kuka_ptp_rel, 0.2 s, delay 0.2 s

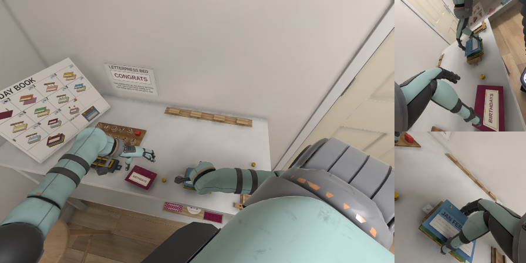R joints -5 39 -38 125 30 -115 138, 287 -263 857, 4 12 -99, 60 -79 -8, 71, tips 12 -6 105, 18 79 105, 4 77 105. L joints 61 -1 -51 40 104 -77 -49, 458 -111 904, 0 0 -100, 27 96 0, 81, tips 13 10 103, 18 -89 104, 3 -90 105. Torso joints 372. Base. Head -40 49. Camera 63 -52 1500, 49 -42 -76, -64 -77 1

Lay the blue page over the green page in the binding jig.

R: GRIP(78.5)
R: SET_thumb({thumb_x 0.0, thumb_y -1.8, thumb_z -1.2})
R: SET_index({index_x 0.0, index_y 5.6, index_z -0.5})
R: SET_middle({middle_x 0.0, middle_y 4.1, middle_z 0.0})
